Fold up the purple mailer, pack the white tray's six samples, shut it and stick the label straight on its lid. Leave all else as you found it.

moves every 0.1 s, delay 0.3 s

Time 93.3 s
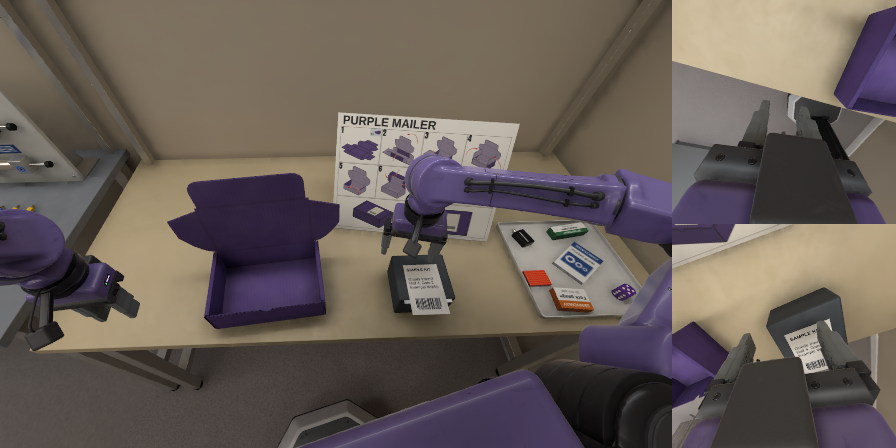C552 R539633335500600500598501479090e612565296 L399625297500600501599500514040e417506245 E484552

R569503504499512499500
R569504503499513499500
R569504503500513499500
R570505503500513499500
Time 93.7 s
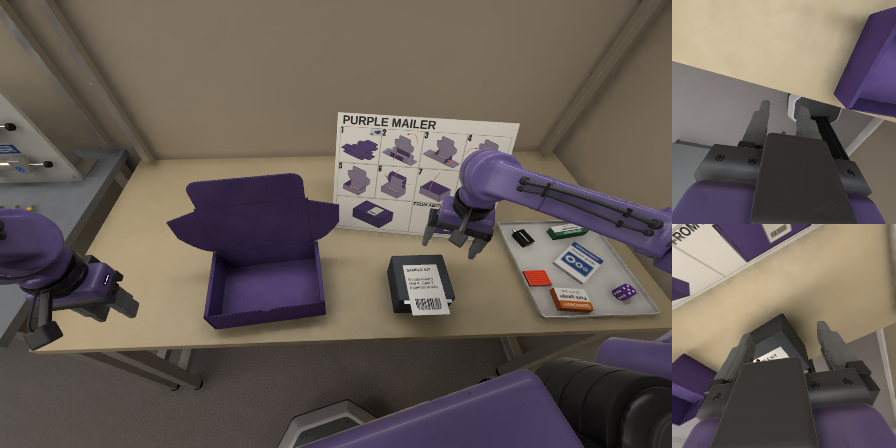C552 R562633339500600500593501464090e622571279 L399625296500600500599500514040e417506245 E484552

R570504503500513499500
R570504503500513499500
R569504503500513499500
R569504503500513499500
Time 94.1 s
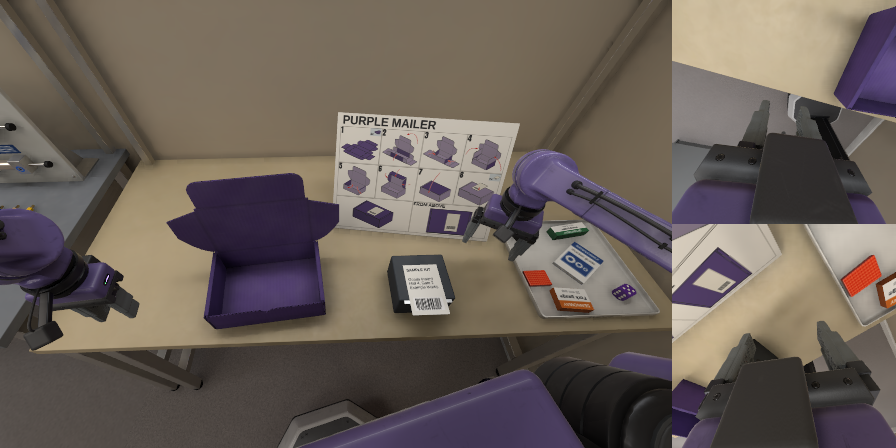C552 R586635340500600500587500451090e626578266 L399625296500600500599500514040e417506245 E484552

R570504503500513500500
R570503503500513500500
R570504503500513499500
R569504503500513499500
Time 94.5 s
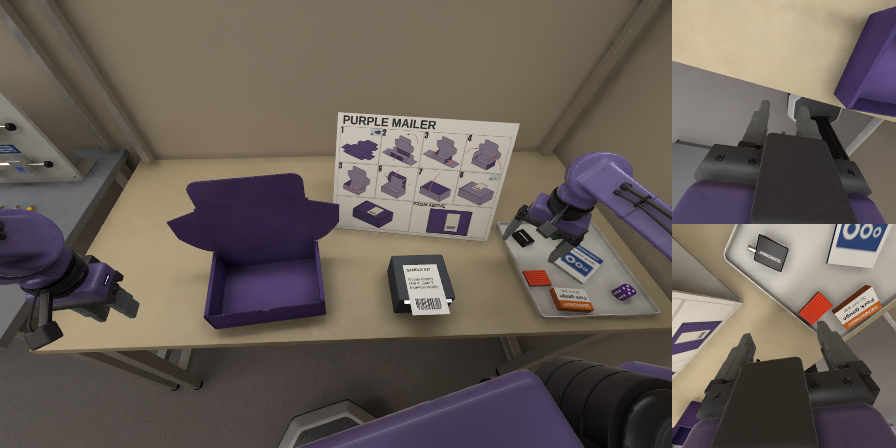C552 R610636341500600500578500438090e627581259 L399625296500600500599500514040e417506245 E484552

R569504503500513499500
R559503502500511499500
R537501502
R516500501
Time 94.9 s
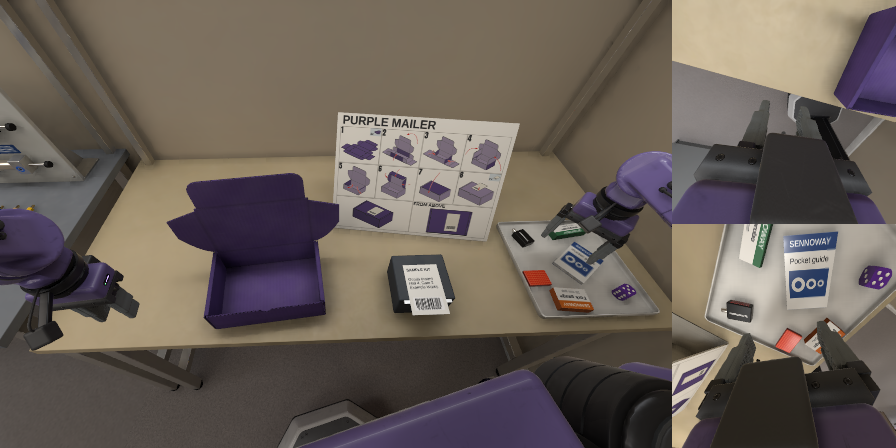C552 R634638342499600500568500426090e626581259 L399625296500600500599500514040e417506245 E484552

hold
hold
hold
R501513500
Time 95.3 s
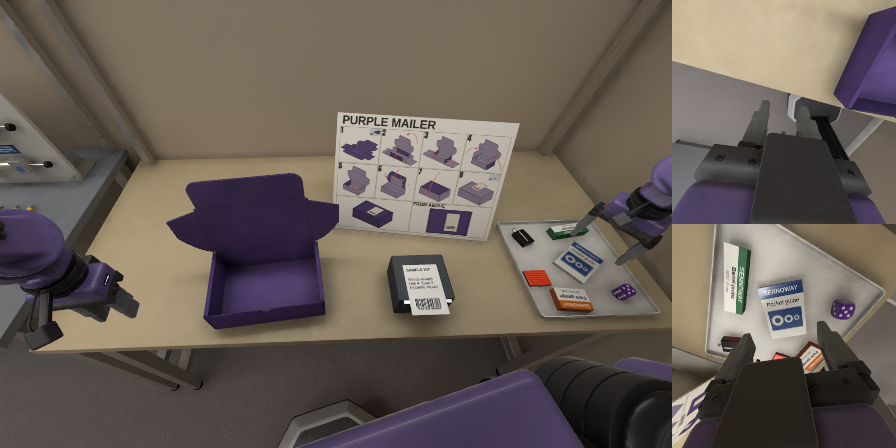C552 R649638343499600499560500420090e626579262 L399625296500600500599500514040e416506245 E484552

R501525500
R501535500501501500500
R500536500
R501533500
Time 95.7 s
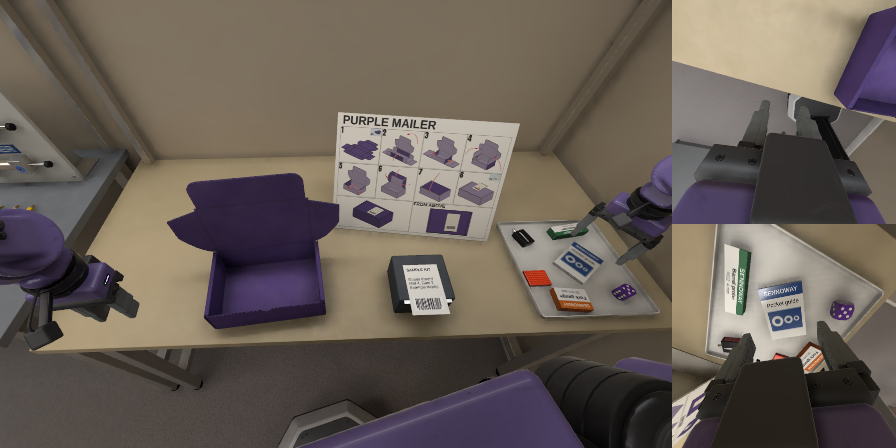C552 R649639343500600500560500420090e626579263 L399625296500600500599500514040e417506245 E484552

R500529500
R500519500
R500511500
R500504500
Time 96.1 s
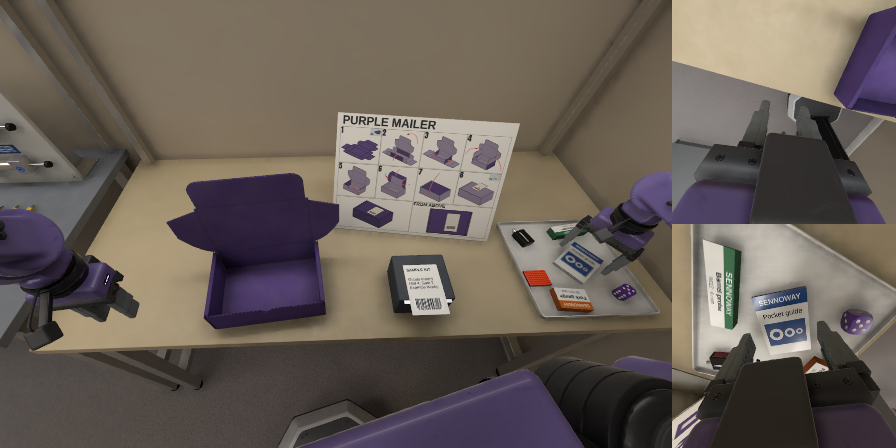C552 R650651343500600500559500420090e626579264 L399625296500600500599500514040e417506245 E484552

hold
hold
R500499500500500500460
R500499500500500500460
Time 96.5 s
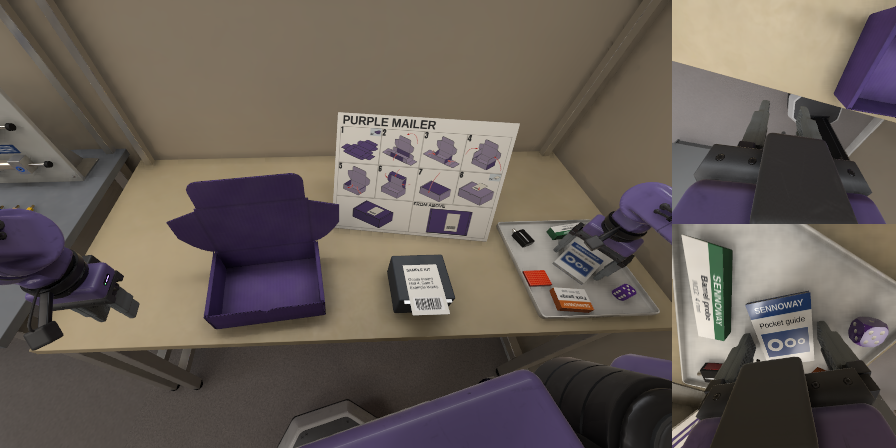C552 R650657343500600500560500420090e626579265 L399625296500600500599500514040e417506245 E484552

R500500500500500500460
R499500500500500499490
R499500500500500499490
R500500500500500500490
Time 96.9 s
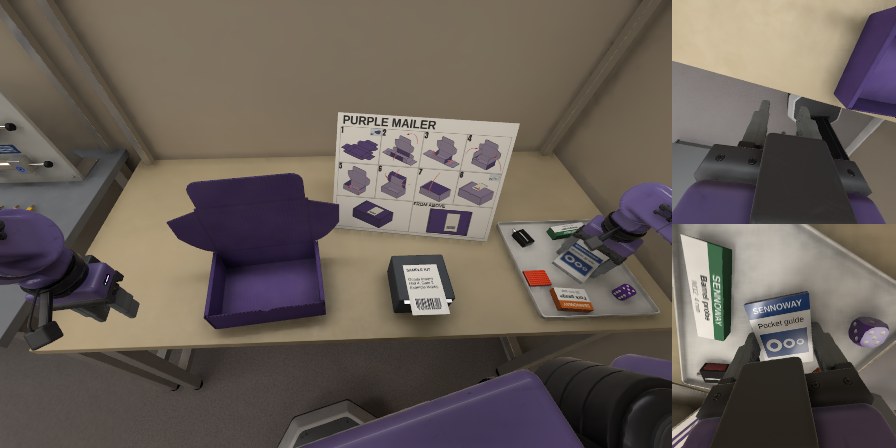C552 R650657343500600500560500420073e626579265 L399625296500600500599500514040e417506245 E484552

hold
hold
hold
hold
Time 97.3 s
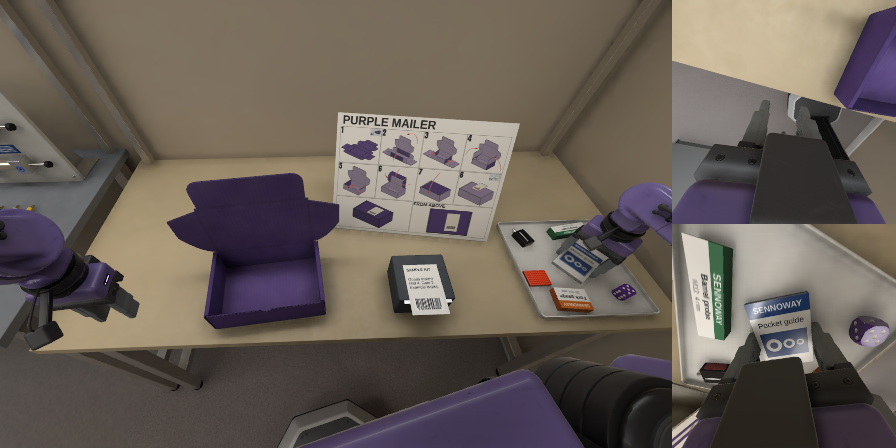C552 R650657343501600501560500420073e626579265 L399625296500600500599500514040e417506245 E484552

hold
R499489500
R498477500
R492460500500499500500
R483452498500497500500
R465459498500494500500
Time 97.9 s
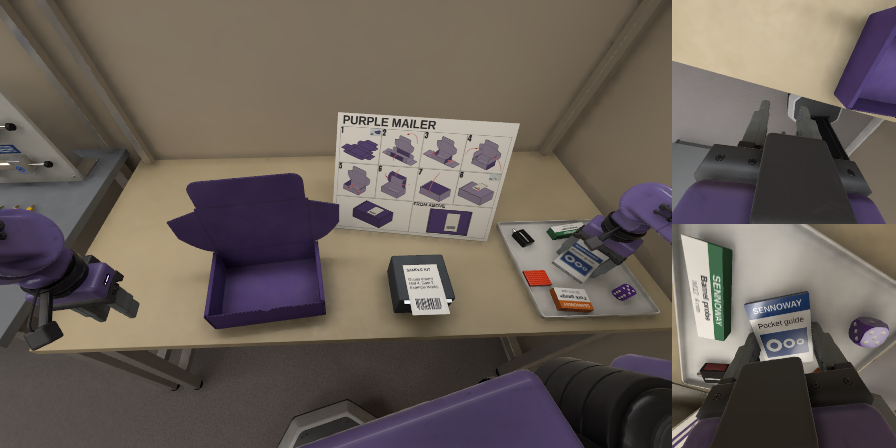C552 R650656343500600500560500420073e626579265 L399625296500600500599500514040e417506245 E484552

R448475497499492500500
R435489497499490500500
R430494497499490500500e500503495
R430495496499490501500
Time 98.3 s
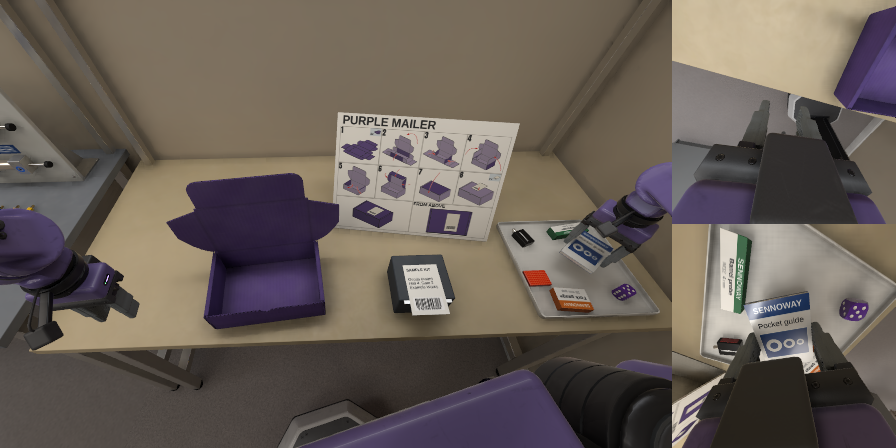C552 R644642343500600501562501421073e626580260 L399625296500600500599500514040e417506245 E484552

R430495496499490501500
R430495496499489501500
R429495497500489501500
R429495497500489501500
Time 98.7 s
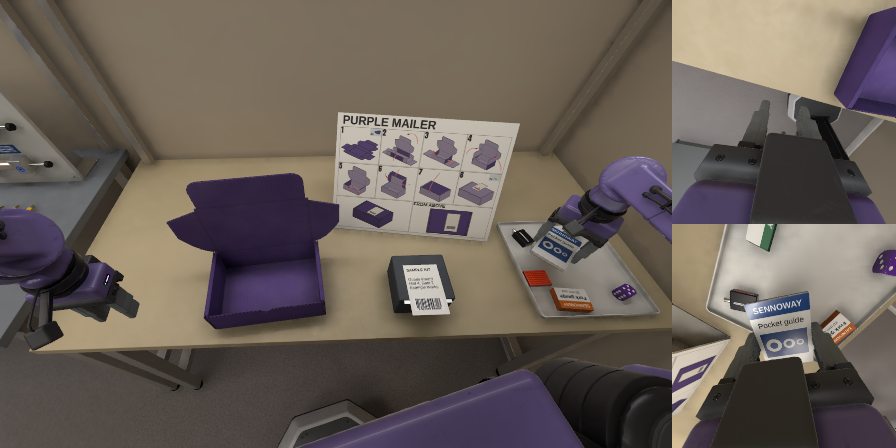C552 R622638342501600501571500429073e627581257 L399625296500600500599500514040e417506245 E484552

R429496496500490501500
R430496496499490500500
R430496496499490500500
R430495497499489501500
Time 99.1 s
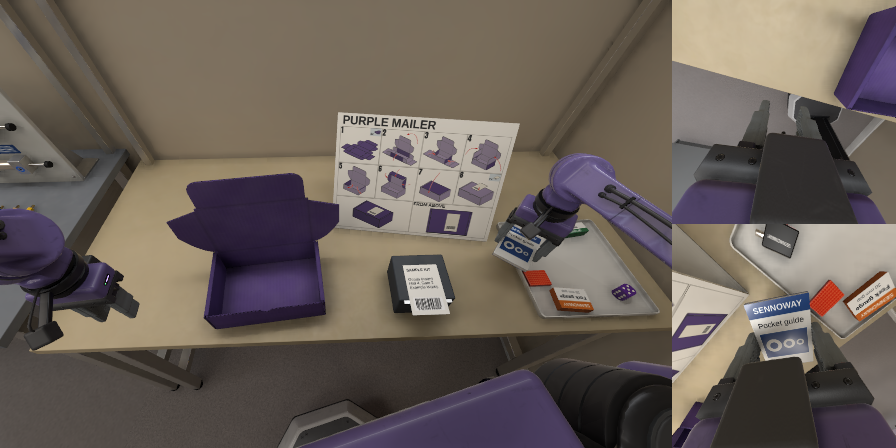C552 R598636341501600501579500439073e626579261 L399625296500600500599500514040e417506245 E484552

R430495496500489501500
R430495495500489501500
R430496493500490501500
R430498490500490501500
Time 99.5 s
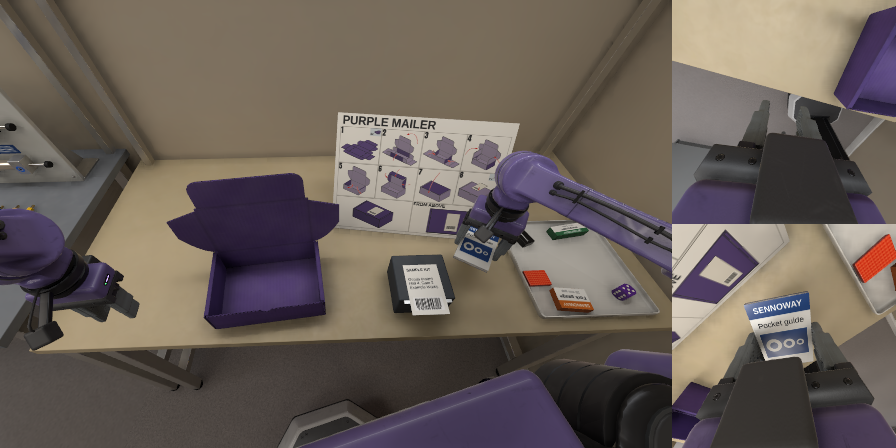C552 R574635339501600500586499449073e624574273 L399625296500600500599500514040e417506245 E484552

R431499488500490501500
R431500486500489501500
R432500485500489501500
R432500485500489501500e453486544
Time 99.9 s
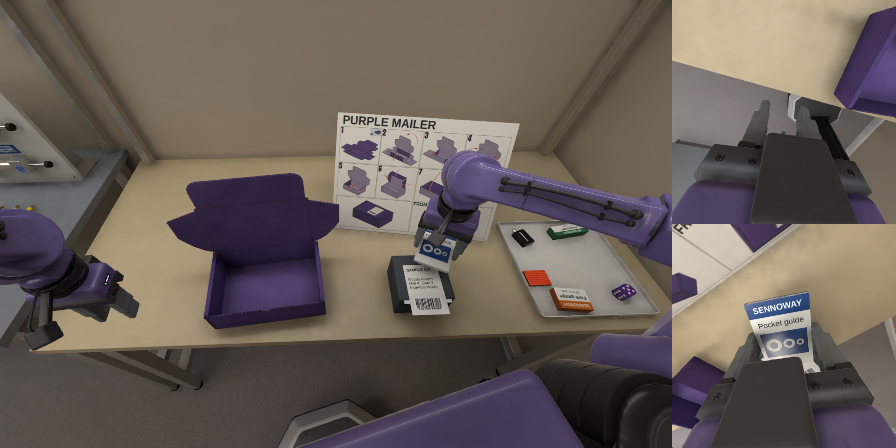C552 R549634337501600500592499460073e617567289 L399625296500600500599500514040e417506245 E484552

R432500485500490501500e448487541
R431500487500490501500e442492539
R430500489500490501500e440491534
R430499491500489501500e436493529
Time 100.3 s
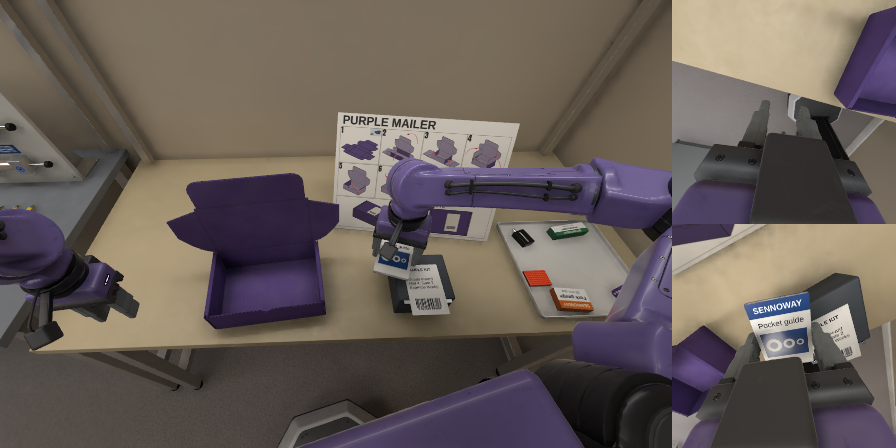C552 R526634332501600501596499472073e603560305 L399625296500600500599500514040e417506245 E484552

R430499492500490501500e434496524
R430499493500490501500e433500519
R430499493500490501500e433504514
R430499493500489501500e434505508
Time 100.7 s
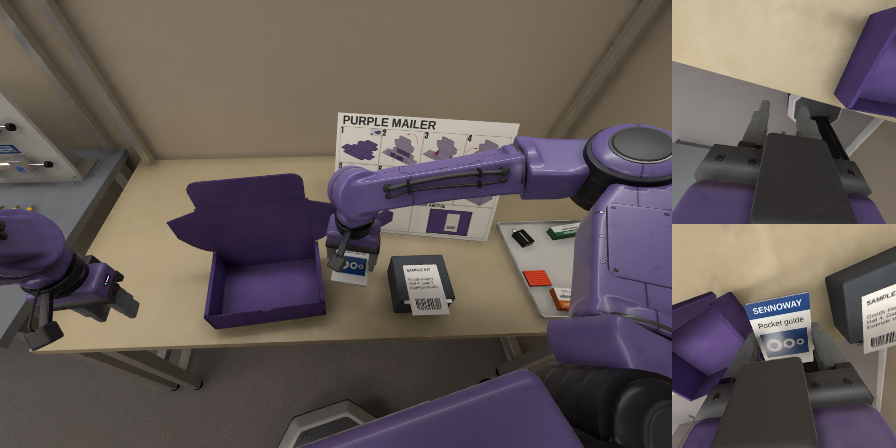C552 R502634328501600500599499484073e582557318 L399625296500600500599500514040e417506245 E484552

R430499493500489501500e434507503
R430499492500489501500e433506497
R431501493500490501500e436511493
R436510493501491501500e438516489
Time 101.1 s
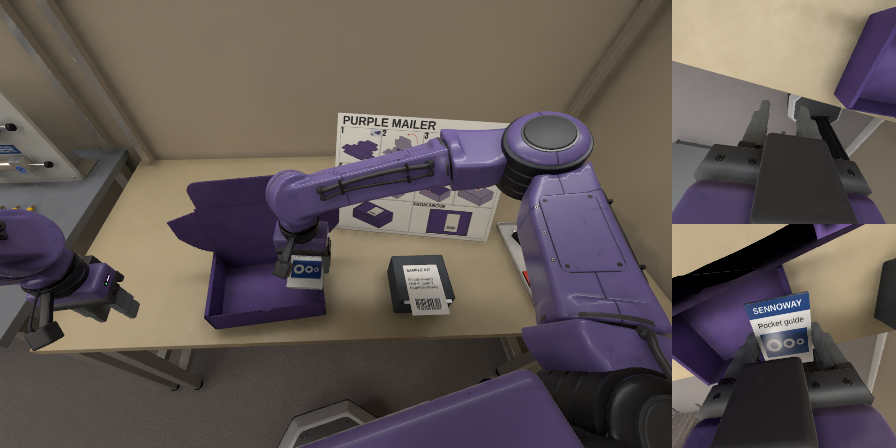C552 R478634325501600500600499496073e559558323 L399626296500600500599500514040e417506245 E484552

R445523494501492501500e448525488
R463542496e463532490
R482555499500497501500
R495555501
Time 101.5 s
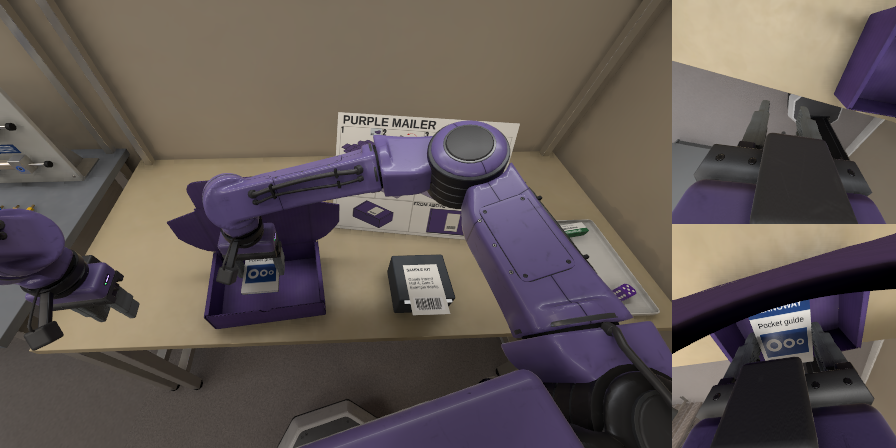C552 R455634323502600500600498509073e536561321 L399625296500600500599500514040e417506245 E484552

R500543501 L501500500
R501527501
R501516500
R500507500
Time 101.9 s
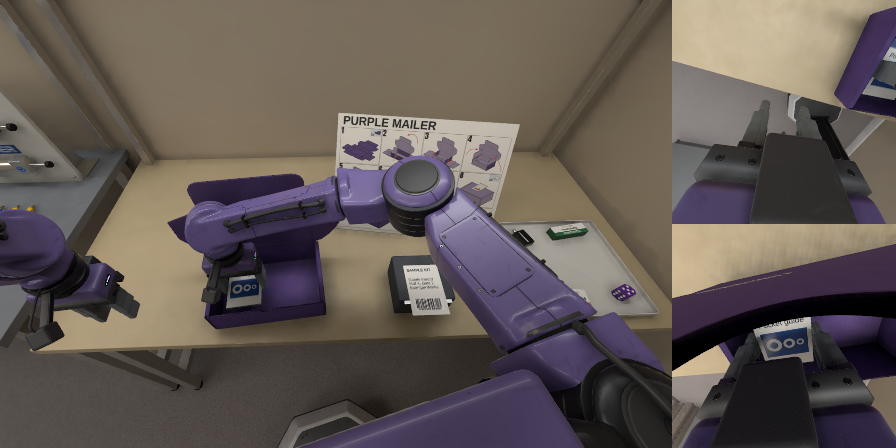C552 R445651322501600500599499514073e525572318 L399626296500600500599500514040e417506245 E484552

hold
hold
hold
R501503500500500499511
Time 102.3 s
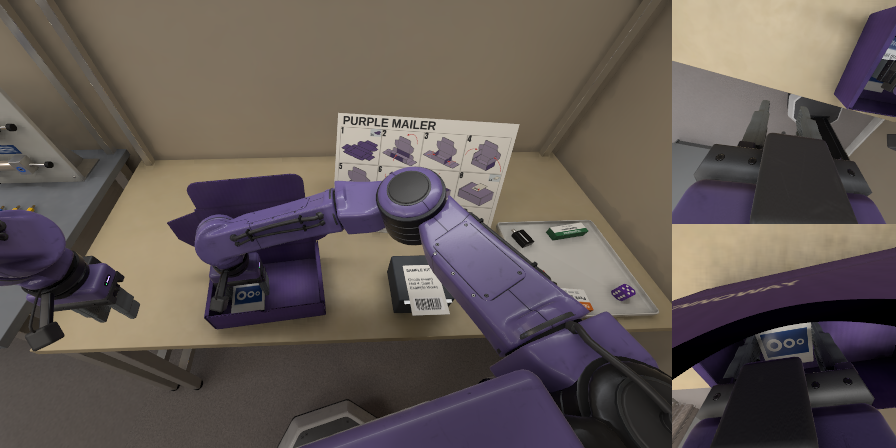C552 R445657322500600500599500514073e524575318 L399626296500600500599500514040e417507245 E484552

hold
hold
hold
R500499500
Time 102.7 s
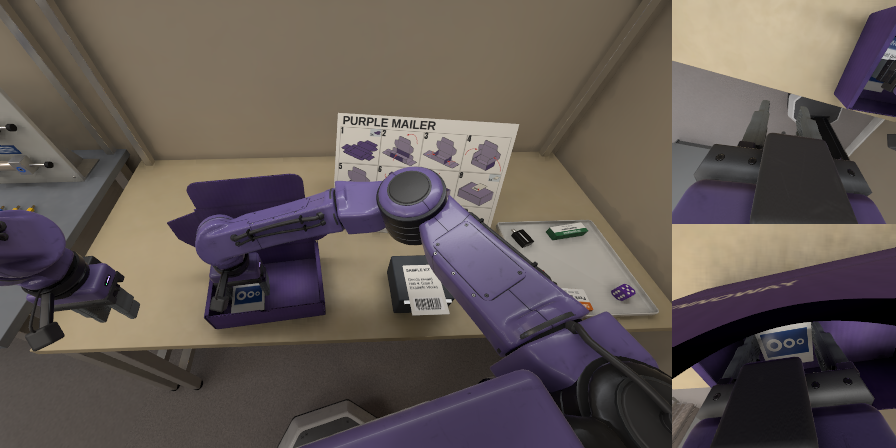C552 R445658322500600500599500514084e524575318 L399626296500600500599500514040e417507245 E484552

R500480500e504492502
R501458500e507479504
R506440501500501500500e514468506
R514438502500503500500e518462506
R532455504500507500500e533467509
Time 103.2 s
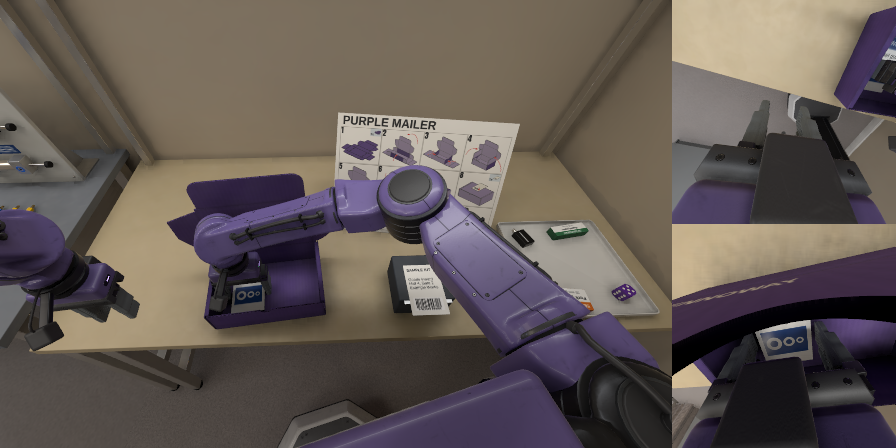C552 R445654322500600500599500514084e525574318 L399625296500600500599500514040e417506245 E484552

R548474505500510499491e549477511
R562489506500513499500e559483511
R567496507500513499493e562486507
R568499507499514500500e564489503
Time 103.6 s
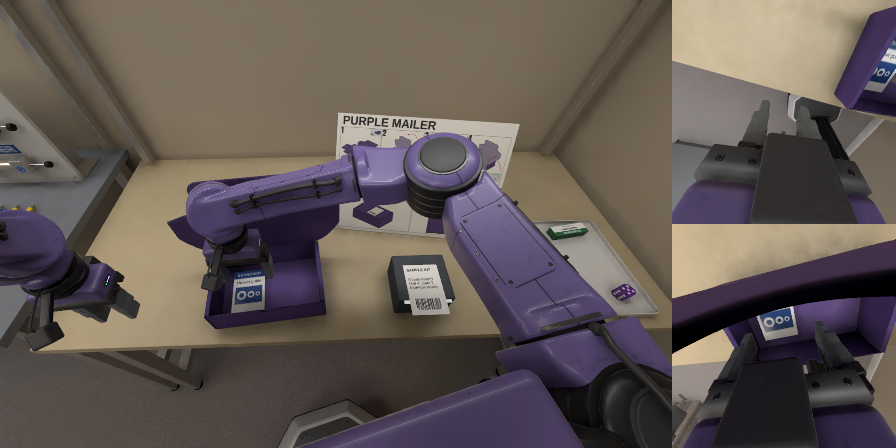C552 R451636323500600501600500509084e531563321 L399626296500600500599500514040e417506245 E484552

R568500507499514499493e564491498
R567500507499514499500e564494494
R568500506499514499493e562497489
R568500507500514499500e564499484
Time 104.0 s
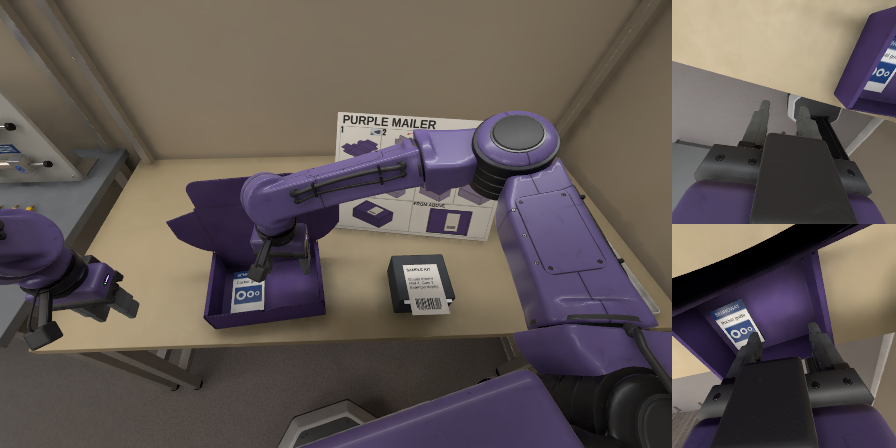C552 R474634325499600501600501493061e552558323 L399625296500600500599500514040e417506245 E484552

R568500507500514499493e563501479
R568500508500514499500e561504474
R567500508499514499495e561507469
R567500510499514499500
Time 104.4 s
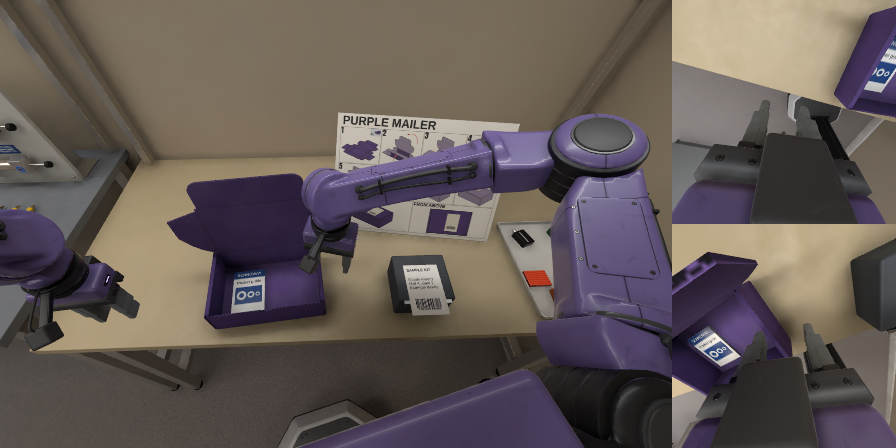C552 R497634328500600501597501477047e575557320 L399626296500600500599500514040e417506245 E484552

R567500512500514499500
R566500514500514499500
R566500514500514499500
R566500514499514499500
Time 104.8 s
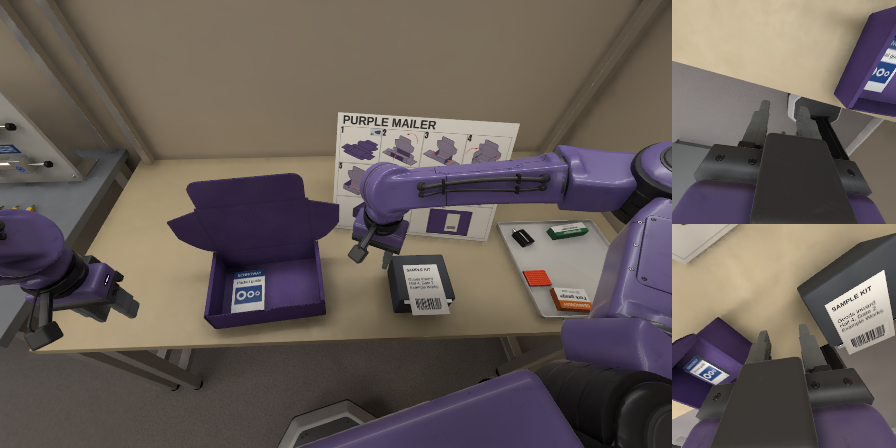C552 R520634331500600501592500461042e596558310 L399625296500600500599500514040e417506245 E484552

R567500514500514499500
R566501515500514499500
R566502516500514499500
R566503517500514499500
